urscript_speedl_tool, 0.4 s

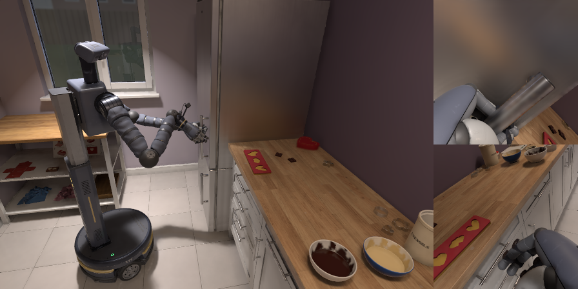R -54 619 1311, 65 64 40, 46 9 -88, 64, tips 16 -12 123, 21 68 125, 4 68 125, -12 50 119, -25 51 105. L -60 682 1567, 79 14 -59, -60 0 -80, 0, tips 15 -48 121, 22 -50 126, 5 -44 122, -11 -41 119, -27 -53 109. Base. Camera 764, 1 45 89, 100 -2 0

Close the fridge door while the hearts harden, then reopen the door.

speedl(in_tool([0.000, 0.000, 0.000, 0.00, 0.00, 0.00]), a=5) # right
rq_move(84) # right
set_thumb([0.000, 0.000, 0.000]) # right
set_index([0.000, 0.000, 0.000]) # right
set_middle([0.000, 0.000, 0.000]) # right
set_ring([0.000, 0.000, 0.000]) # right
set_little([0.000, 0.000, 0.000]) # right
speedl(in_tool([0.000, 0.000, 0.000, 0.00, 0.00, 0.00]), a=5) # left
rq_move(255) # left
set_thumb([0.000, 0.000, 0.000]) # left
set_index([0.000, 0.000, -0.002]) # left
set_middle([0.000, 0.000, 0.000]) # left
set_ring([0.000, 0.000, 0.000]) # left
set_little([0.000, 0.000, 0.000]) # left
set_base([0.000, 0.000, 0.000])
